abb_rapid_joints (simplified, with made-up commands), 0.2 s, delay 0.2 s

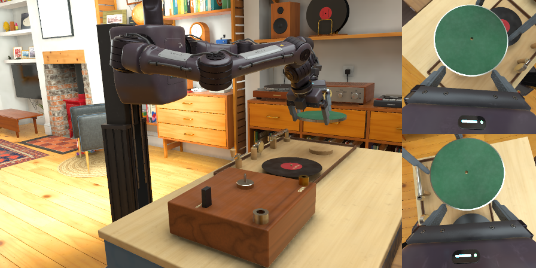R joints 78 8 -70 62 -72 -10 -111, 604 98 929, 18 45 -87, 93 -38 0, 110. L joints 83 52 -78 75 -74 15 -134, 606 254 931, 18 -45 -87, -93 -37 0, 110. Torso joints 686. Base. Camera 696 -1194 1202, -36 90 -24, 93 36 -5
T_ROB_R: MoveAbsJ [78.2,7.6,-70.1,62.4,-72.0,-10.1,-110.8], v10, fine, tool0;
T_ROB_R: g_MoveTo 110.0;
T_ROB_L: MoveAbsJ [82.6,52.2,-78.1,74.6,-73.8,14.8,-134.4], v10, fine, tool0;
T_ROB_L: g_MoveTo 110.0;
Set_torso [686.3];
Set_base [0.0,0.0,0.0];

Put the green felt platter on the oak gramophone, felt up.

T_ROB_R: MoveAbsJ [78.1,7.5,-69.8,62.6,-71.3,-9.8,-111.2], v80, fine, tool0;
T_ROB_L: MoveAbsJ [82.5,51.9,-78.0,74.8,-73.6,15.6,-135.2], v150, fine, tool0;
Set_base [-5.4,-16.1,-2.0];
